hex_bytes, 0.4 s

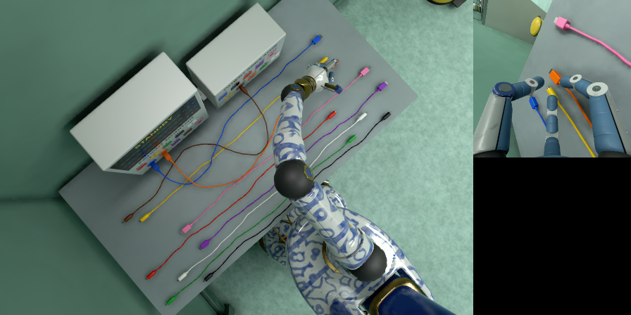R 319 1224 406, 60 59 54, -45 81 -38, 29, tips 0 -23 146, 20 11 147, -19 11 146. Base. Camera 1274, 0 100 8, 100 0 0

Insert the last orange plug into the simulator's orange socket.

7FF7FD83C80880A807CAE800800800800800800800800800800800800
